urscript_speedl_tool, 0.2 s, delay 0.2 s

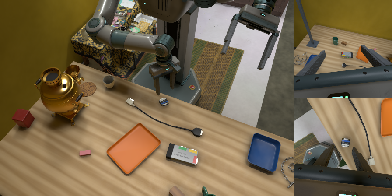R 47 892 688, 4 100 -6, -90 0 -44, 66. L 303 589 578, -38 53 -76, -92 -29 26, 128. Camera 988, -4 81 58, 100 4 0

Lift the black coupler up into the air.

speedl(in_tool([0.001, 0.002, 0.004, 0.00, 0.00, 0.00]), a=5) # right
rq_move(124) # right
speedl(in_tool([0.000, 0.000, 0.000, 0.00, 0.00, 0.00]), a=5) # left
rq_move(0) # left
